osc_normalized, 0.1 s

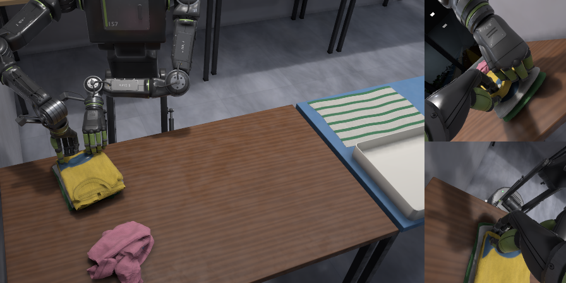R 479 -222 70, 41 4 -91, -91 -6 -41, 4, tips 16 40 123, 21 59 125, 4 58 125, -13 55 122, -28 57 110. L 433 -130 70, 36 1 -93, -93 -3 -36, 4, tips 16 -40 123, 21 -59 126, 4 -59 124, -12 -55 122, -28 -56 109. Base. Camera 1556 114 1138, -73 11 -68, 10 99 6

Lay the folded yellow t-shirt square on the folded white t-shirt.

[-0.005, -0.003, -0.009, 0.005, 0.014, -0.012, 1.00, 0.000, 0.000, 0.000, 0.000, 0.000, 0.000, 0.000, 0.000, 0.000, 0.000, 0.000, 0.000, 0.000, 0.000, 0.000, -0.013, -0.002, -0.013, -0.009, 0.010, 0.001, 1.00, 0.000, 0.000, 0.000, 0.000, 0.000, 0.000, 0.000, 0.000, 0.000, 0.000, 0.000, 0.000, 0.000, 0.000, 0.000, 0.000, 0.000, 0.000]
